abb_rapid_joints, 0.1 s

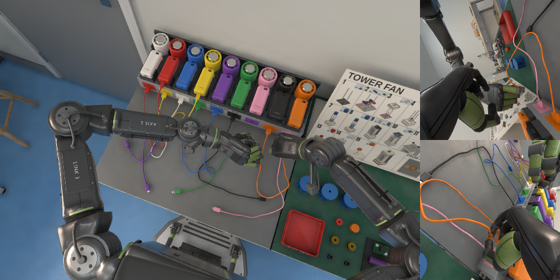R joints 99 47 -105 102 103 -51 -54, 499 -149 77, 34 -15 -93, -11 97 -20, 2, tips 18 34 106, 19 58 108, 7 45 62, -10 43 56, -22 42 51. L joints 95 40 -106 113 -12 11 24, 457 -56 168, 66 -65 -36, 69 73 -5, 15, tips 17 -26 106, 17 -68 108, 7 -44 74, -10 -41 66, -21 -39 60. Torso joints 342. Base. Camera 176 1 951, 30 10 -95, 35 -94 1
T_ROB_R: MoveAbsJ [99.0,47.3,-105.1,101.8,102.6,-50.6,-54.5], vmax, fine, tool0;
T_ROB_R: g_MoveTo 2.4;
T_ROB_R: Set_thumb [17.8,33.8,106.2];
T_ROB_R: Set_index [18.6,57.5,108.1];
T_ROB_R: Set_middle [6.8,44.9,62.5];
T_ROB_R: Set_ring [-10.2,43.2,55.6];
T_ROB_R: Set_little [-22.0,41.7,50.6];
T_ROB_L: MoveAbsJ [95.3,40.0,-106.2,112.5,-12.4,10.6,23.9], vmax, fine, tool0;
T_ROB_L: g_MoveTo 14.8;
T_ROB_L: Set_thumb [17.2,-26.1,106.3];
T_ROB_L: Set_index [17.4,-68.4,107.8];
T_ROB_L: Set_middle [6.6,-43.5,74.2];
T_ROB_L: Set_ring [-10.2,-40.6,65.6];
T_ROB_L: Set_little [-21.2,-38.8,59.7];
Set_torso [341.8];
Set_base [0.0,0.0,0.0];

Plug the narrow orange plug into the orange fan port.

T_ROB_R: MoveAbsJ [97.8,52.6,-106.4,109.0,87.3,-37.7,-46.7], vmax, fine, tool0;
T_ROB_R: g_MoveTo 0.0;
T_ROB_R: Set_thumb [18.7,43.0,101.6];
T_ROB_R: Set_index [20.4,47.6,102.4];
T_ROB_R: Set_middle [6.8,44.9,62.4];
T_ROB_R: Set_ring [-10.3,43.5,55.4];
T_ROB_R: Set_little [-21.6,41.7,50.6];
T_ROB_L: MoveAbsJ [81.6,36.3,-92.3,98.2,-14.1,30.4,11.9], vmax, fine, tool0;
T_ROB_L: g_MoveTo 15.2;
T_ROB_L: Set_thumb [17.1,-26.5,106.3];
T_ROB_L: Set_middle [6.6,-43.5,74.3];
T_ROB_L: Set_ring [-10.3,-40.7,65.2];
T_ROB_L: Set_little [-20.9,-38.7,59.8];
Set_torso [342.7];
Set_base [0.1,0.0,0.0];
